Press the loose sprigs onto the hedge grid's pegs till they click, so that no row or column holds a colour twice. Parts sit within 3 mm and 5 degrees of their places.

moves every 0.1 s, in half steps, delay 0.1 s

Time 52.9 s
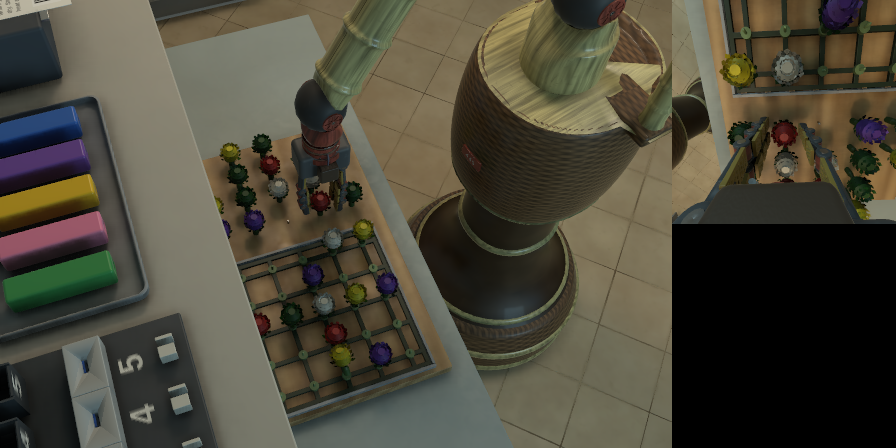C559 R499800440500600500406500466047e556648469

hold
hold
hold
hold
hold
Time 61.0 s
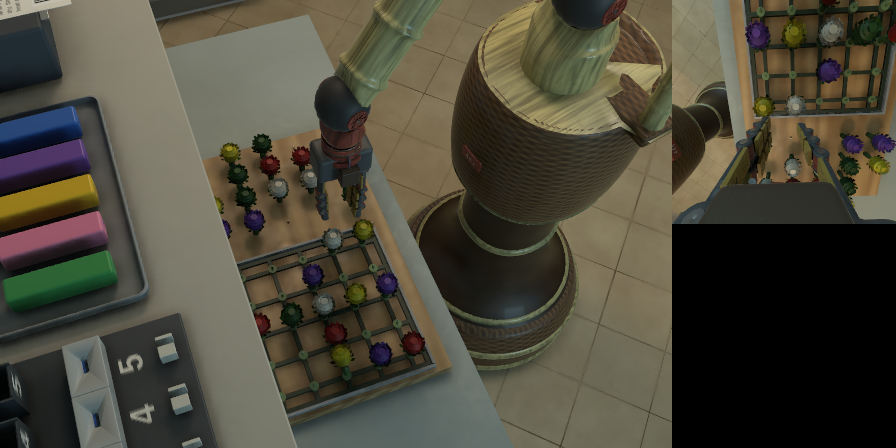C559 R506785430501600499406501466042e566639469

R456504590
R461510579
R468516564
R481518537
R495518513
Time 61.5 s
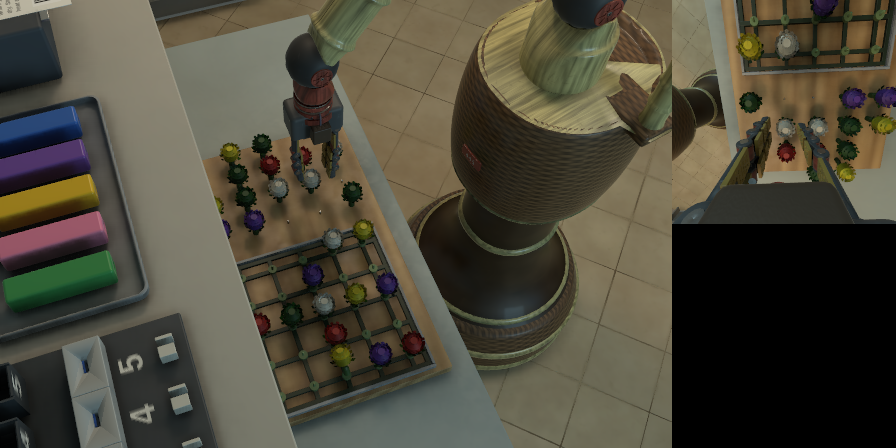C559 R496788451501600499406501466042e560640478

R501510502
hold
hold
hold
hold
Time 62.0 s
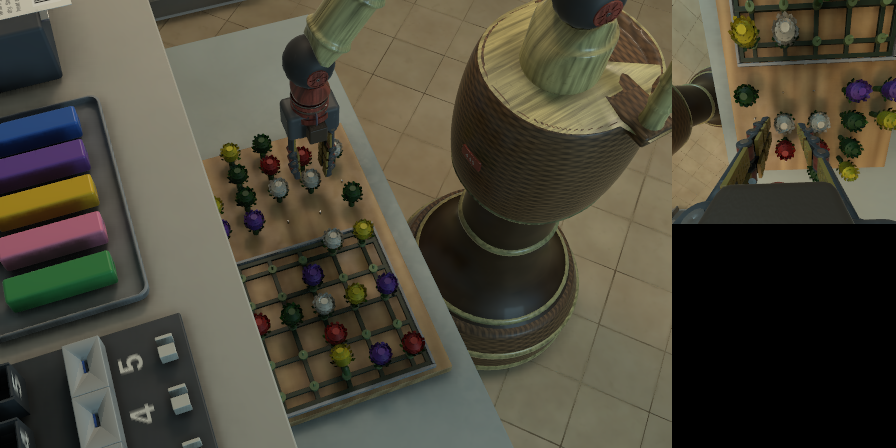C559 R495791453501600500406500466042e558642478

R500498500
R500498498
hold
hold
hold
R501508502500500500504
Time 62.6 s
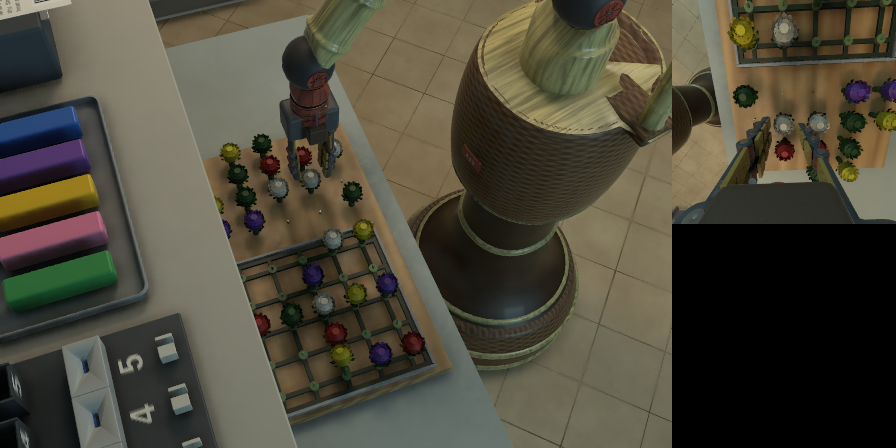C559 R495791453501600500406500466042e558642478

R501520502
R501530502e474518490
R501534502e472518487
R501532502
R503524503
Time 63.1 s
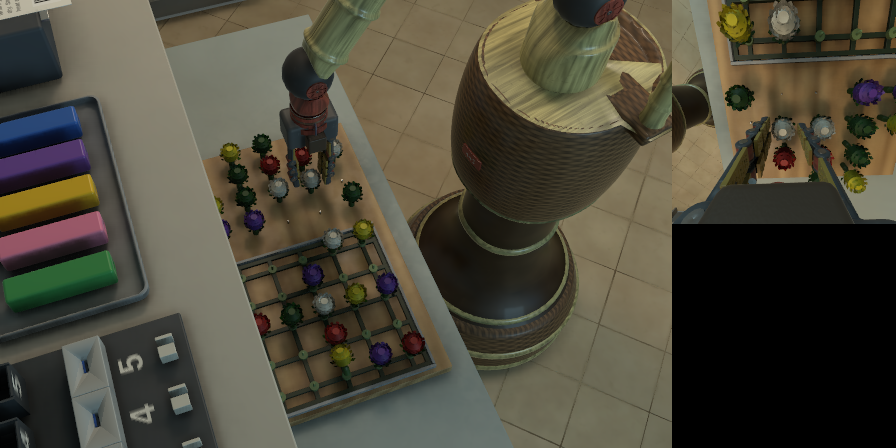C559 R494798453501600500406501466046e554645476

R504510501500500502500
hold
hold
hold
R500498502500500500479
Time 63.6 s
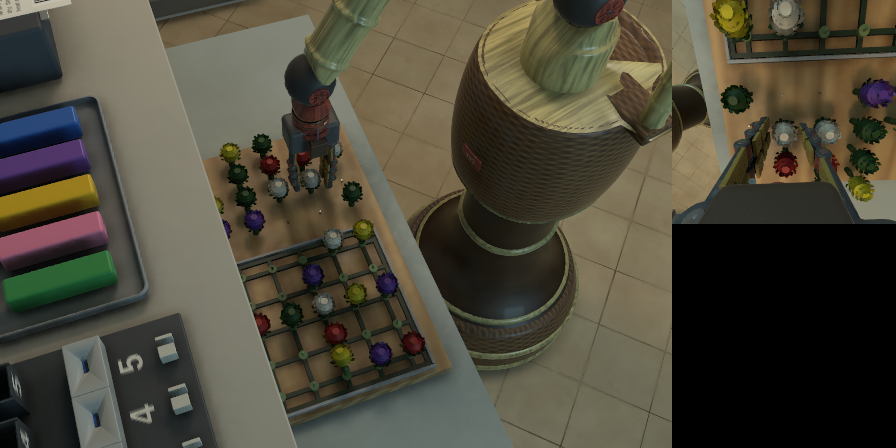C559 R495800453500600500406500466046e553647476

hold
hold
hold
hold
hold
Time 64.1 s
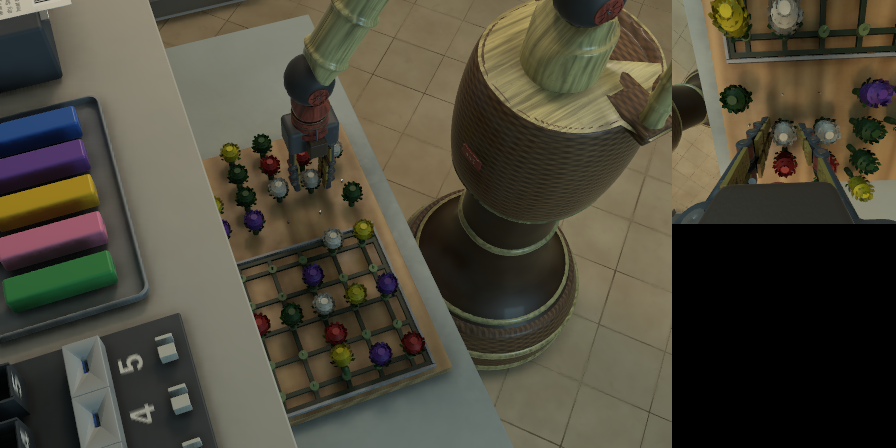C559 R495801453500600500406500466039e552647476

hold
hold
hold
hold
R502494500
R502484500
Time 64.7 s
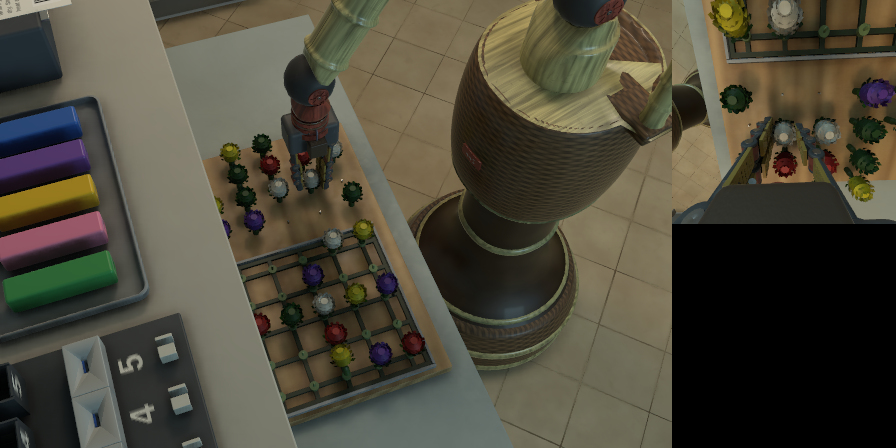C559 R495800453500600500406500466033e552647476

R501468502
R501444502
R501426496
R501418471
R501422443
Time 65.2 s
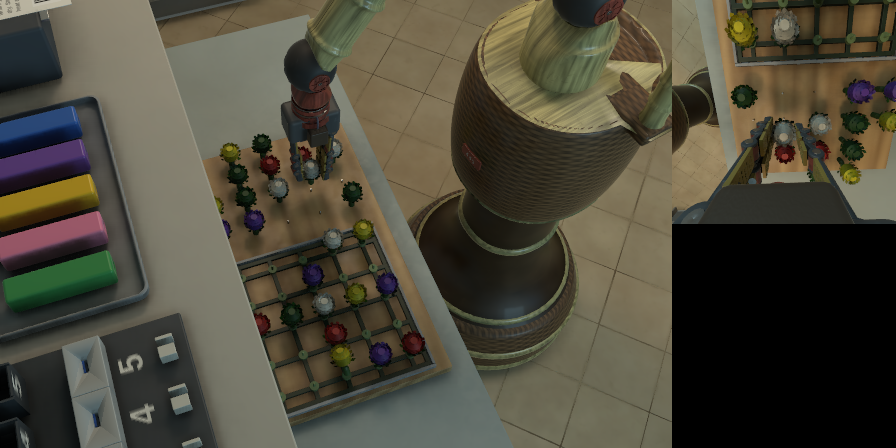C559 R495790452500600500406500466033e558641478

R502440416
R503462400
R505482394
R503492392
R505496394
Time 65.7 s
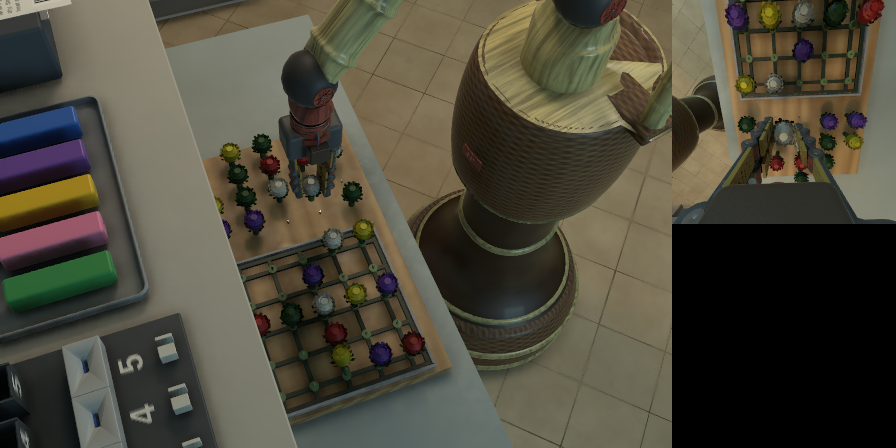C559 R495777431500600501406500466033e563639470

R505496394
R505496394
R503498394
R503498394
R503498394
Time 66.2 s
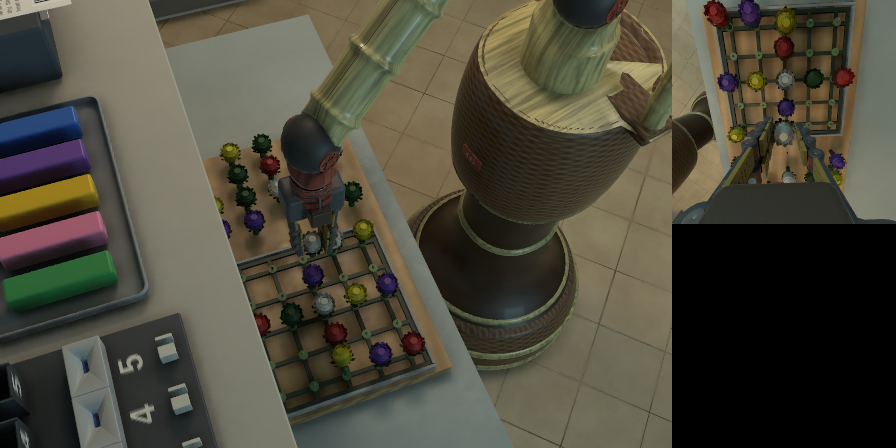C559 R496777402500600501406501466033e561645455

R505498394
R505496394
R505496394
R502500396
R502522404
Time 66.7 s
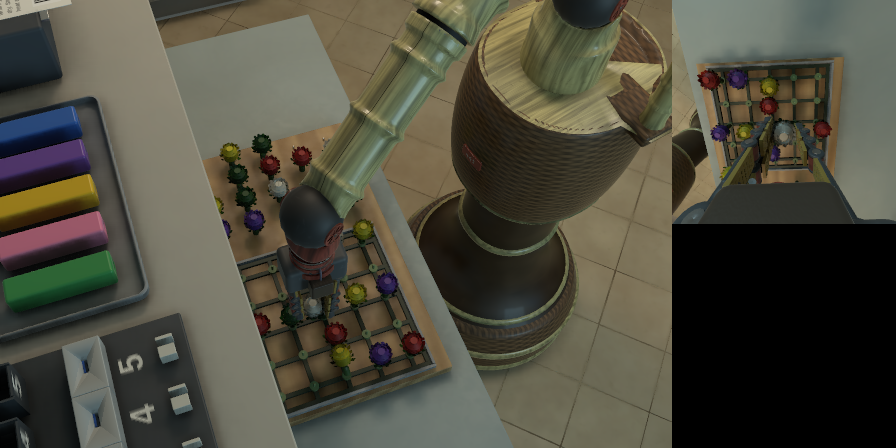C559 R496777376500600501406501466033e559656440

R503544417
R503560445
R501562471
R501546494
R501526504
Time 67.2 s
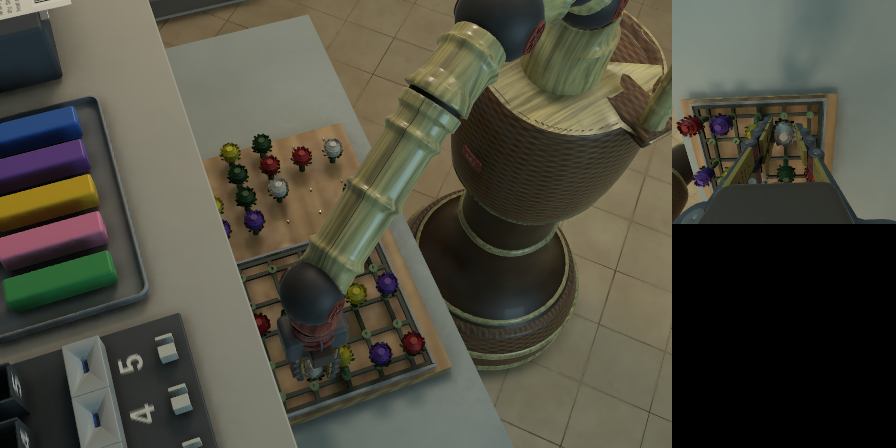C559 R497787354501600501406501466033e556671427

hold
hold
R501498502
hold
hold
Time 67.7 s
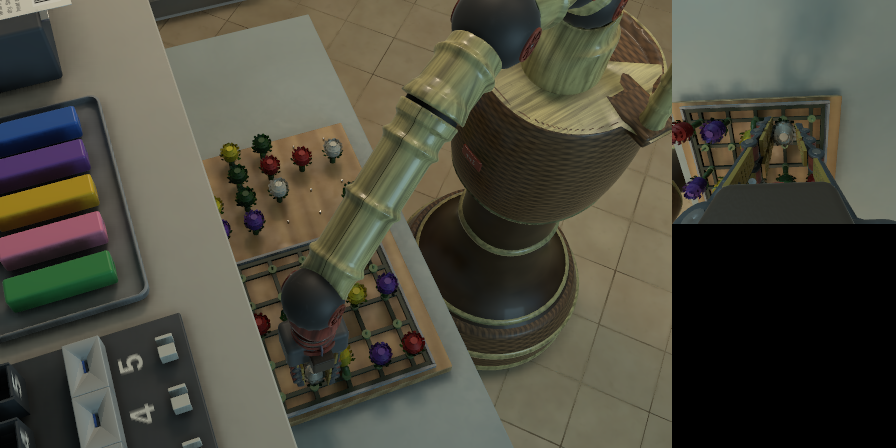C559 R497793354500600500406500466033e555673426

hold
R501494504
R501494506
hold
hold
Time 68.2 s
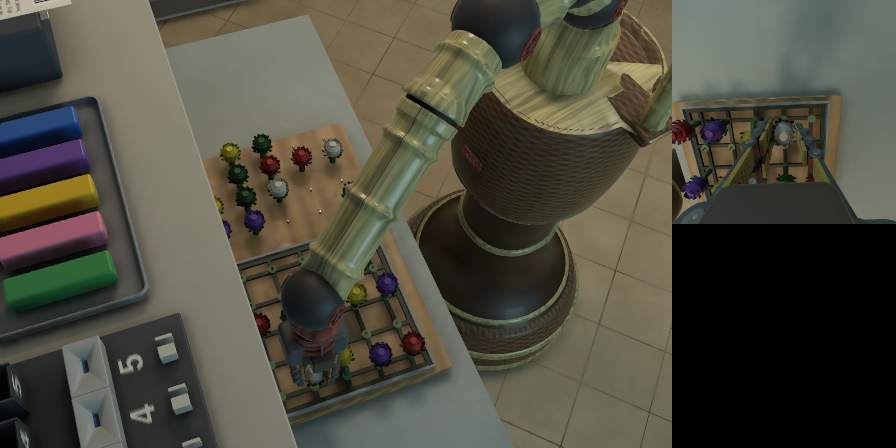C559 R497793354500600500406500466033e555673426

hold
R501500502
R501504502
R503508503
R501510502
hold
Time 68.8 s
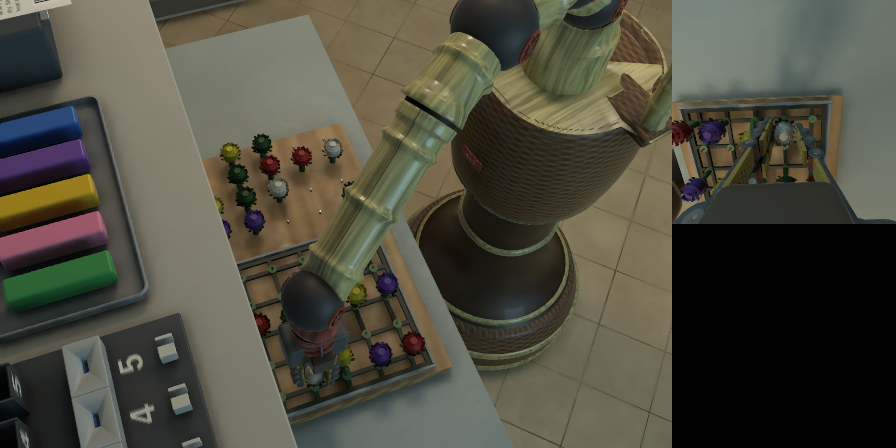C559 R497794354500600500406500466033e555674426

hold
hold
R501506504
R501518504
R501520504
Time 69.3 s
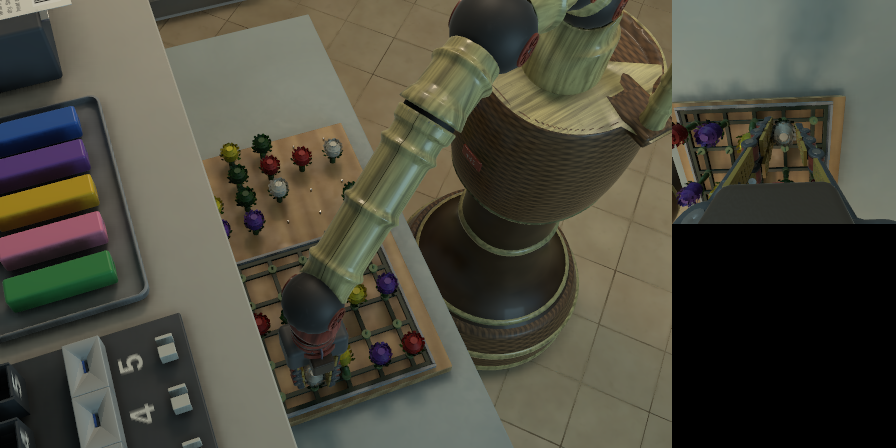C559 R497797354500600500406500466033e555675426

R501512502
R501500502
R501490502
R501488504
hold
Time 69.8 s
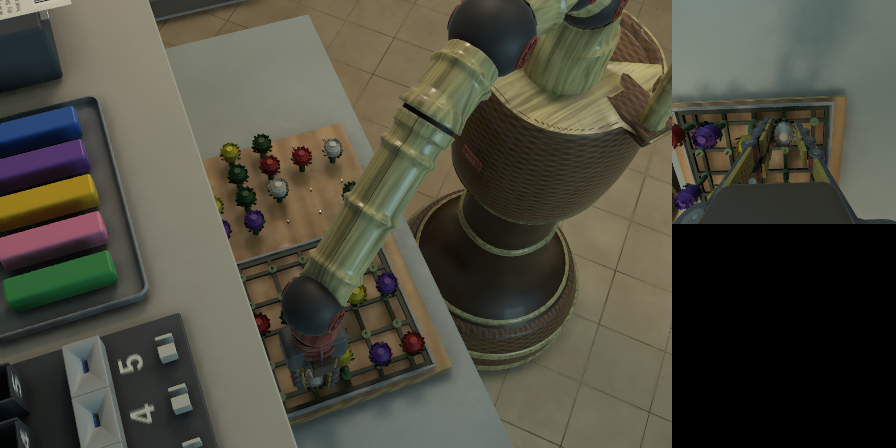C559 R497797354500600500406500466033e555676425

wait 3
R501494502
hold
hold
R501496502
R501500502
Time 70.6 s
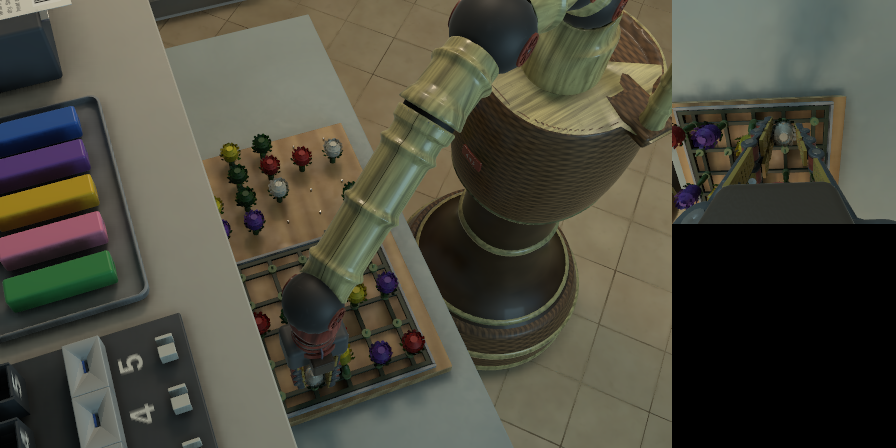C559 R497797354500600500406500466033e555674426

hold
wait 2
R501496504500500500510
R501496504500500500505
hold
hold
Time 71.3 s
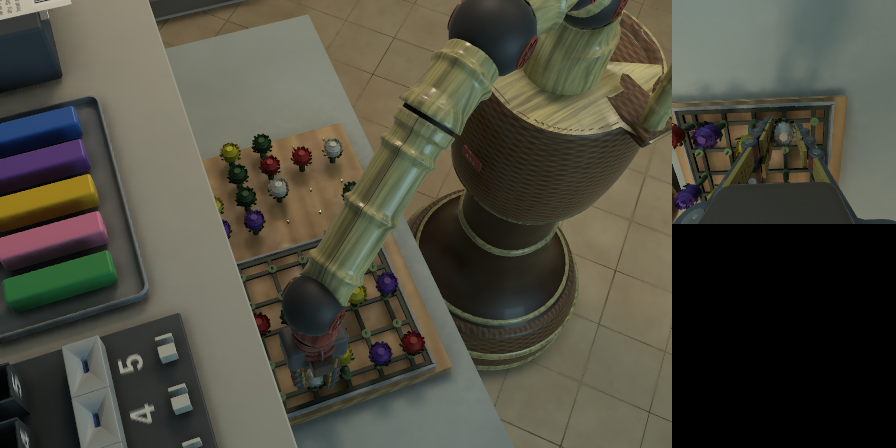C559 R497797354500600500406500466033e555675425

hold
hold
R501492502
R500478502
R501460502498500500500
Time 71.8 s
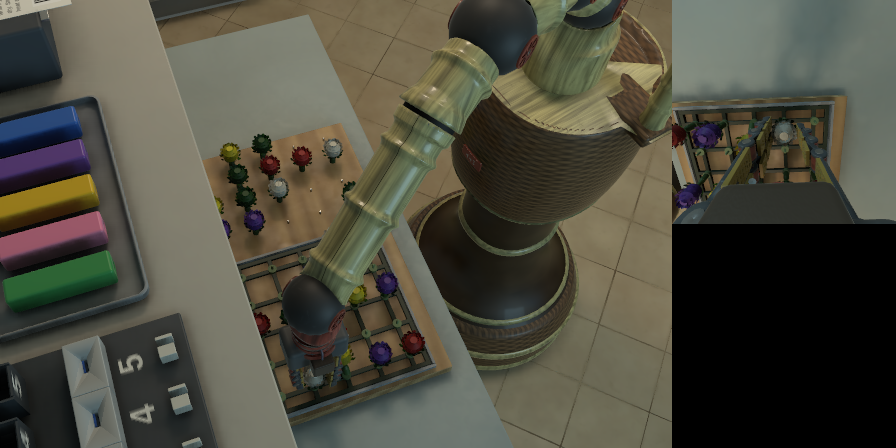C559 R497797354500600500406500466038e555675425

R503436505497500497500
R505424512493500496500
R509440523486500490500
R517468533479500485500
R520488538474500479500
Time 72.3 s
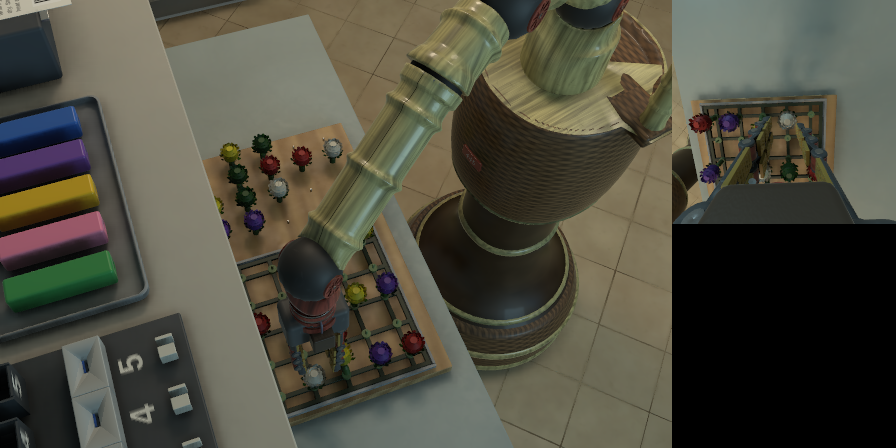C559 R498783356503600494406501466038e557665432

R520494538470500478500
R522498538468500480500
R522502538470500480500
R520508529477500484500
R514518520486500490500
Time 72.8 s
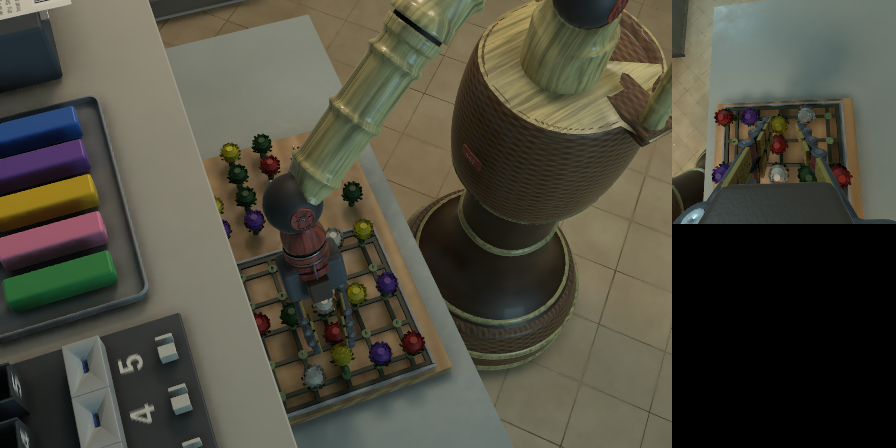C559 R504782366521592467407509465038e554658445

R508520508493500494500
R505518503
R503510503
hold
hold
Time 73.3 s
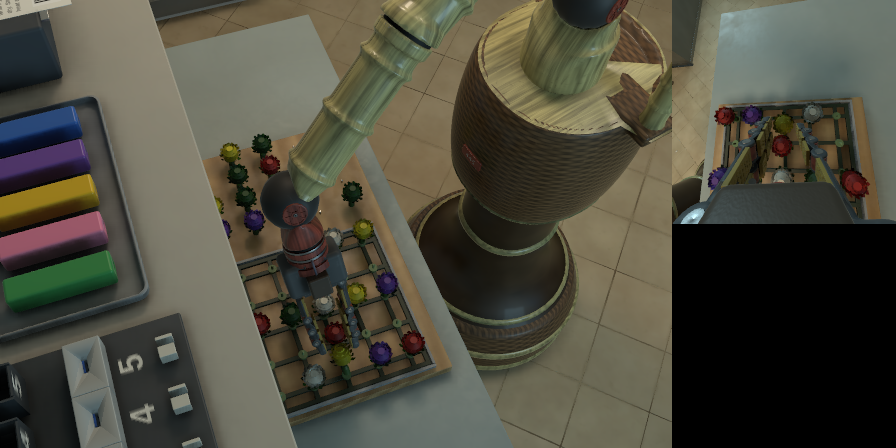C559 R505787367524590463407511464038e552660446

R504504501496500499505
R507516498
R510526494496500499500
R509526488
R511526488
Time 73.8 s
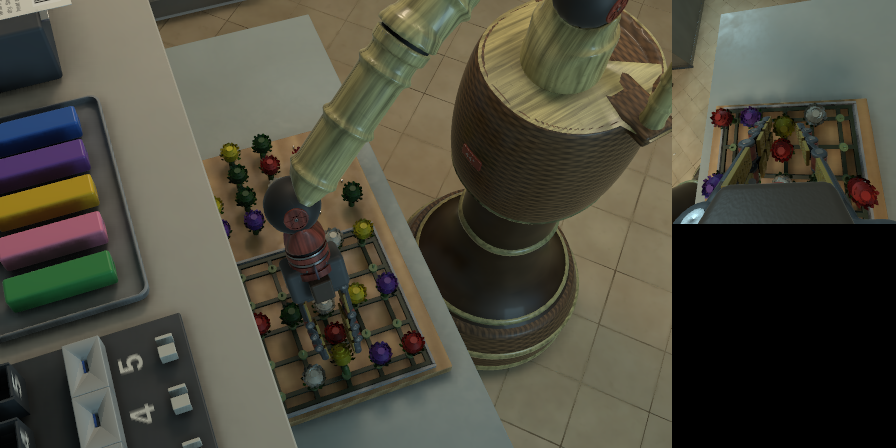C559 R506791366525589461407510464040e551662446

R511524490
R505516495
R502506499
hold
hold
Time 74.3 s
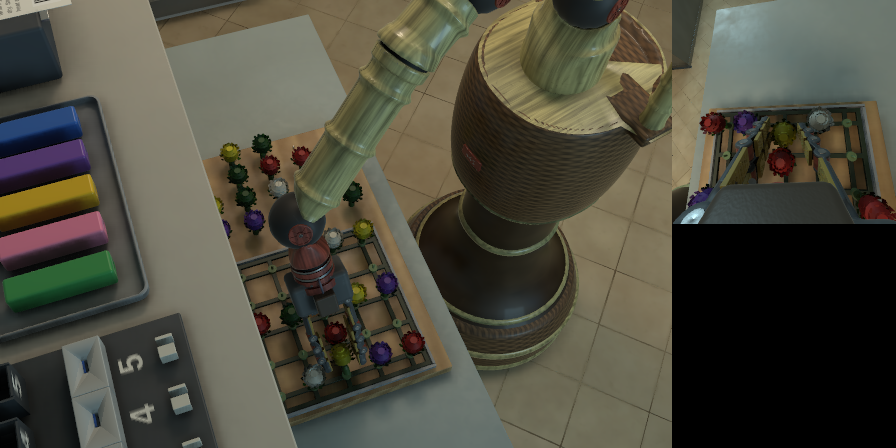C559 R508797363525589461407510464043e550665443

hold
R501496502500500500482
hold
hold
hold
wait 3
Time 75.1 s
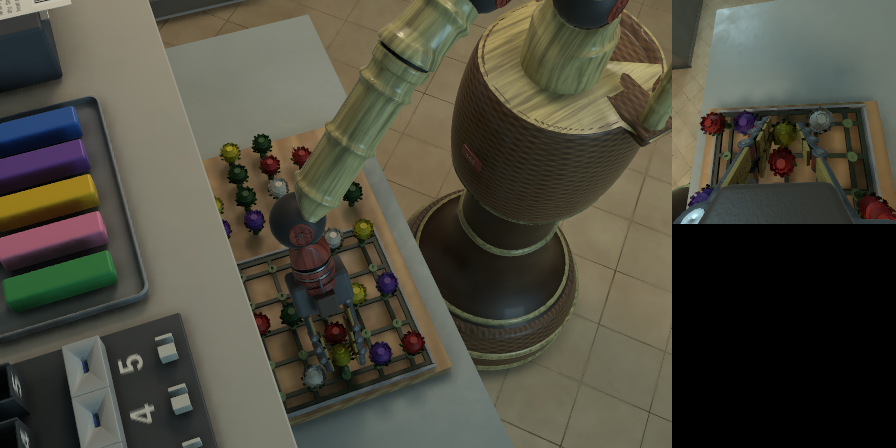C559 R508797363525589461407510464036e550665443

hold
hold
hold
R501496502501500502500
R502496500509500506500
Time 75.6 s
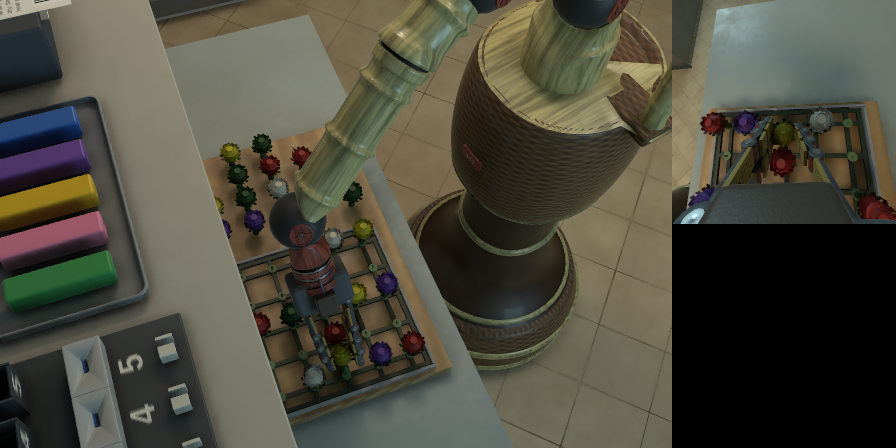C559 R508797363525589461407510464033e550665443

R505494497518500512500
R508494494525500516500
R508492492530500520500
R509492490532500520500
R509494490532500520500
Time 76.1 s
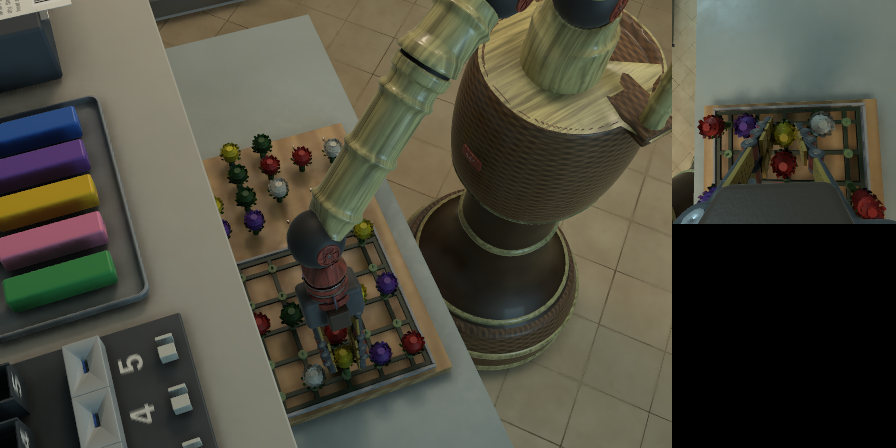C559 R509796361515596477406506465033e556663437

R509494490528500519500
R506496493525500516500
R505496497514500510500
hold
hold
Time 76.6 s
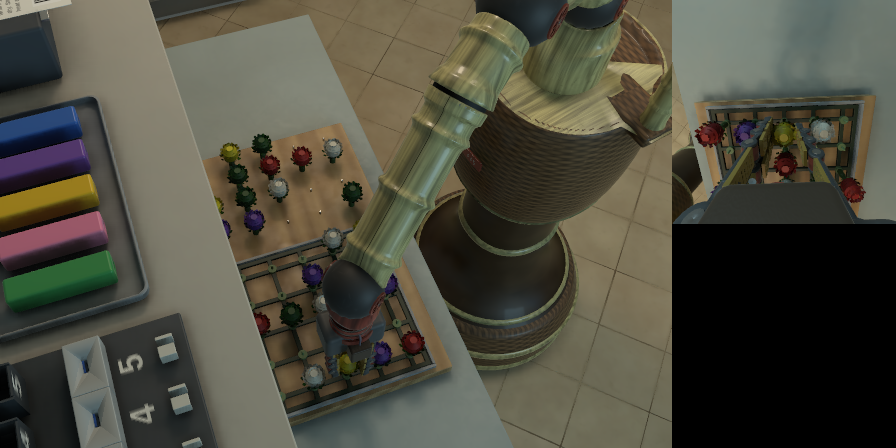C559 R511796359501600500406501466033e562666428

hold
R501506502
R501516502
R501518502
hold
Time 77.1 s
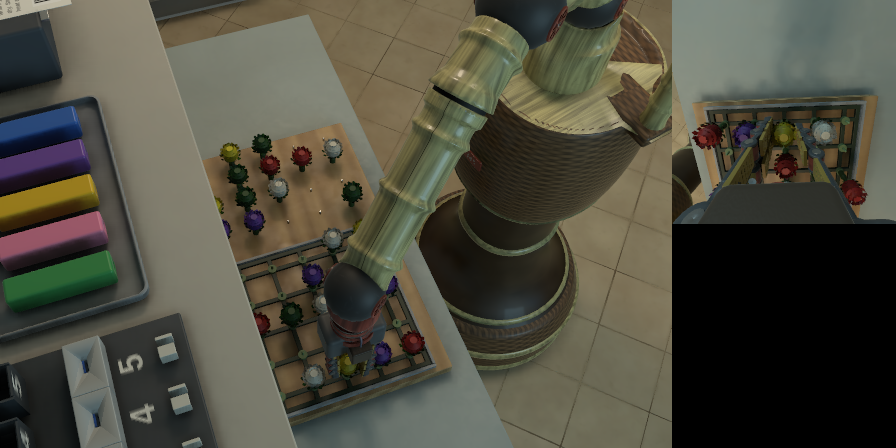C559 R511797359501600500406501466033e562667428

R501500502
R501488502
R501486502
hold
R501490504
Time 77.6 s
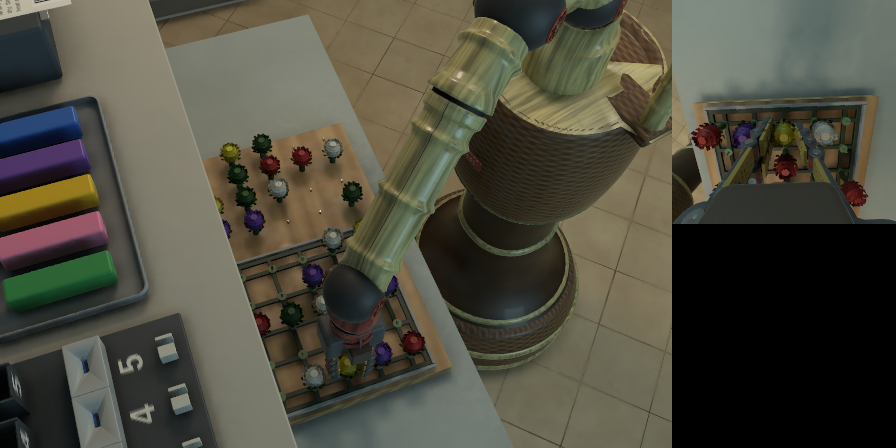C559 R511797359501600500406501466033e562666428

hold
hold
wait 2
R501494502501500502510
R501496502501500502509
hold
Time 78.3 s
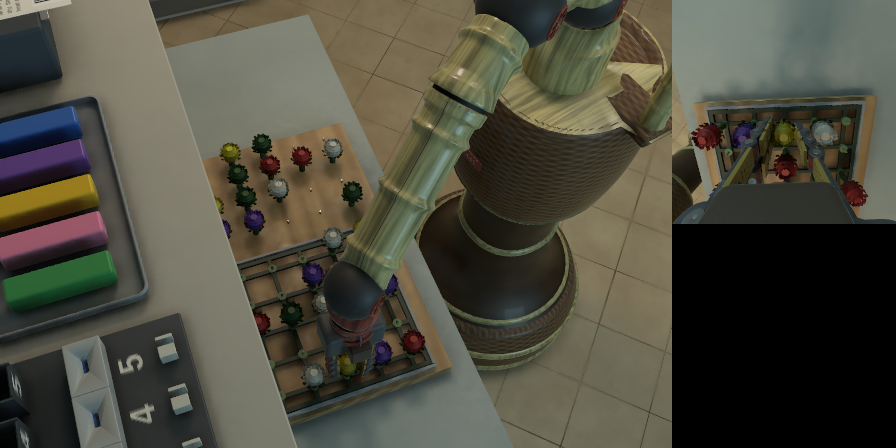C559 R511796359501600500406501466033e562666428

R499496504500500500500
hold
hold
hold
hold
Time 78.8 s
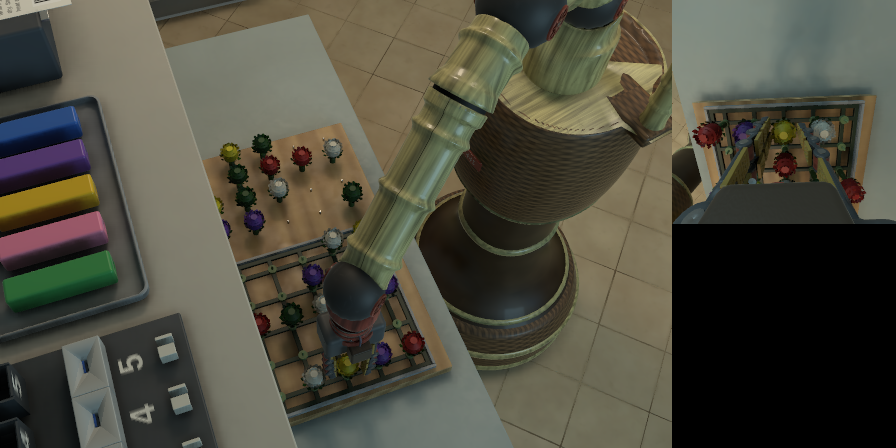C559 R510796359500600500406500466042e562666428

R501490502
R501476502
R499456506
R494440515
R483444537
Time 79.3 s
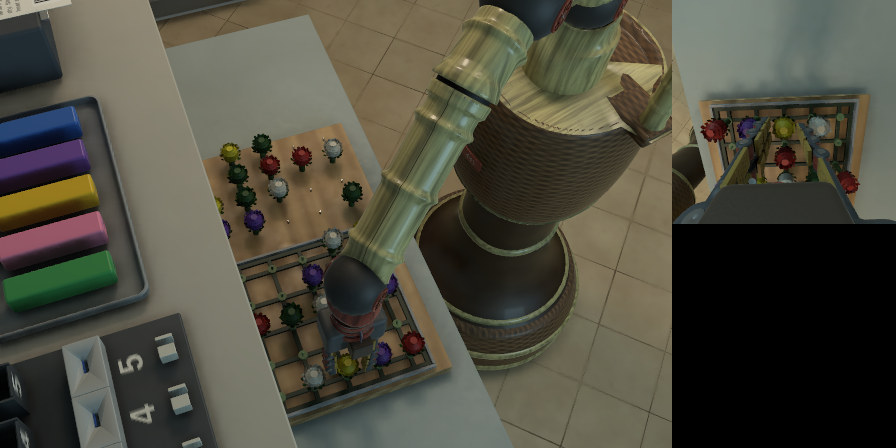C559 R510791359500600500406500466042e563664429

R467466568
R456490590
R451498595
R451496593
R453494594
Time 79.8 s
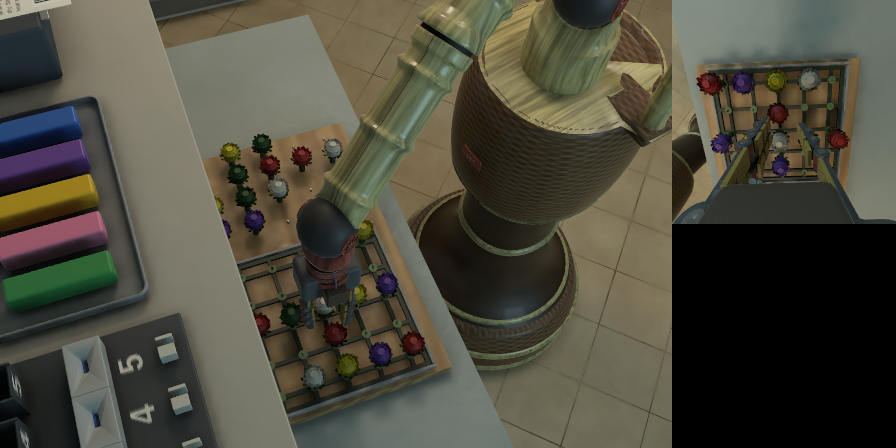C559 R500785378501600499406500466042e560656440

R454496596
R453496596
R451496595
R451494593
R453496594
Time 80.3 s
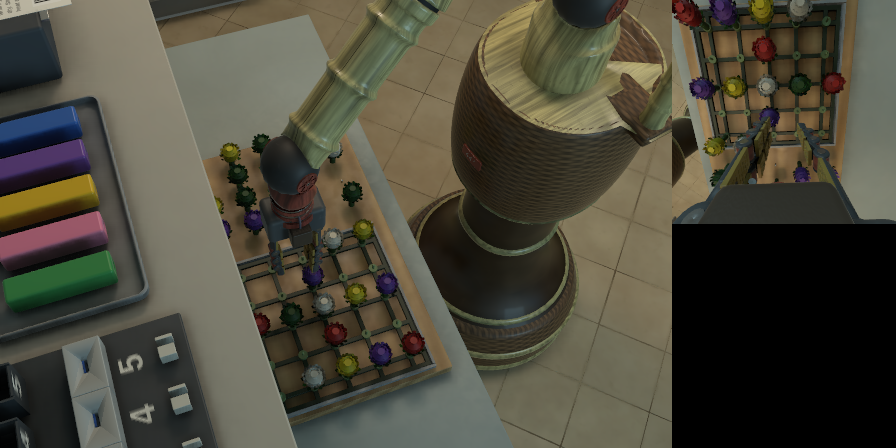C559 R487785403501600499406500466042e554652453

R453496594
R453496594
R453496596
R453498596
R451498593
